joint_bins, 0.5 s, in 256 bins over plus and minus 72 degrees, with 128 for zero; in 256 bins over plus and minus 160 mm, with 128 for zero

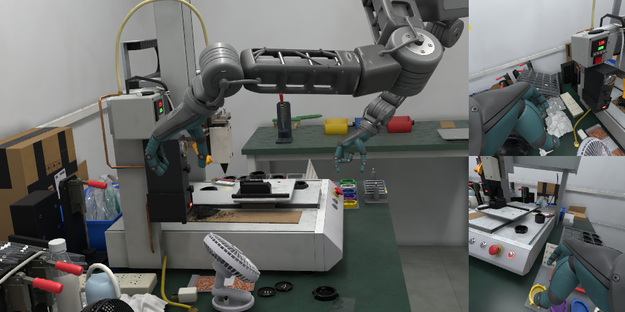R joints 16 56 -80 99 -6 -7 79, 289 -152 128, -18 39 -91, 89 45 2, 41, tips 15 8 124, 15 85 125, 6 44 74, -10 40 66. L joints -40 30 63 94 78 -66 -17, 230 690 367, 16 -29 -94, -88 -48 0, 60, tips 15 -9 125, 21 -84 125, 5 -84 125, -13 -85 122. Torso joints 619. Base. Camera -496 1452 629, 60 -76 -24, -80 -60 -7

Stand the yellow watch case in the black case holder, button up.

120 108 135 96 124 142 123 109 128 128 128 128 128 128 128 128 128 128 128 128 128 128 128 128 128 128 128 159 128 128 128 128 128 128 128 128 128 128 128 128 128 128 128 128
